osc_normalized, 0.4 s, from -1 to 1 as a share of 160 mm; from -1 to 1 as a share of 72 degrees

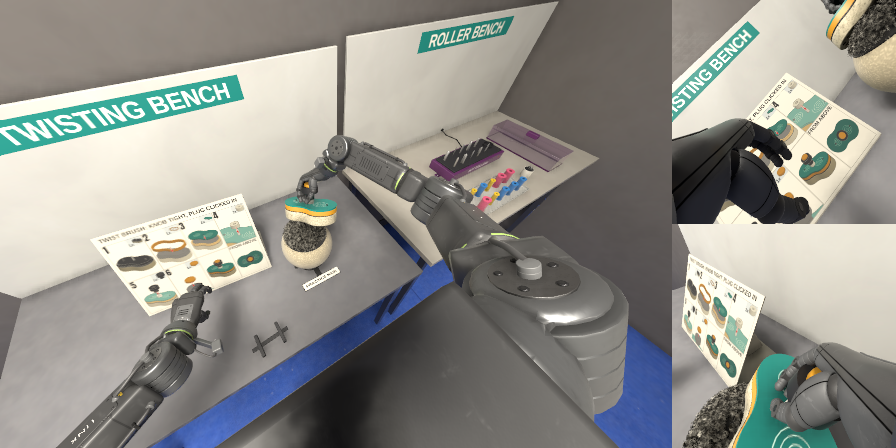R 590 -216 273, -36 47 -81, 92 31 -24, 9, tips 13 35 102, 18 56 104, 4 57 103, -10 61 100, -23 65 92. L 469 149 191, 43 -7 -90, -84 32 -43, 41, tips 12 -12 104, 20 -66 106, 5 -67 105, -8 -34 55, -18 -33 50. Base. Head -31 52. Camera 119 -41 789, 52 -32 -79, -52 -85 0

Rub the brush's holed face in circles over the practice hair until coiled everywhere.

[0.008, 0.197, 0.039, -0.008, 0.001, 0.014, 1.00, 0.009, 0.039, -0.031, 0.001, -0.024, -0.006, 0.000, 0.000, 0.000, 0.000, 0.000, 0.000, 0.000, 0.000, 0.000, 0.000, 0.000, 0.000, 0.000, 0.000, 0.000, -0.03, 0.000, 0.000, 0.000, 0.000, 0.000, 0.000, 0.000, 0.000, 0.000, 0.000, 0.000, 0.000, 0.000, 0.000, 0.000, 0.000, 0.000, 0.000, 0.000, 0.000]
